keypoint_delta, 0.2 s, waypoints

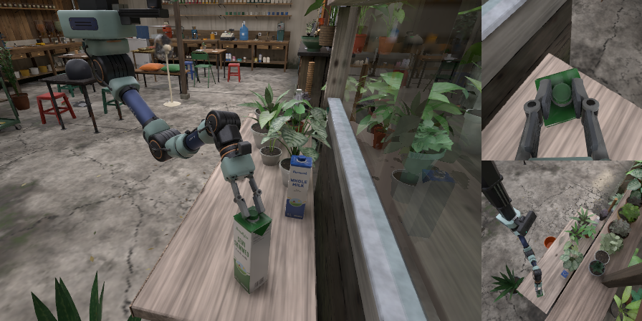R 29 393 480, 32 64 -70, -91 1 -41, 26. Base. Camera 1449, 0 48 88, 100 -1 0

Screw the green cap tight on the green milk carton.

R525503506444504475457504502
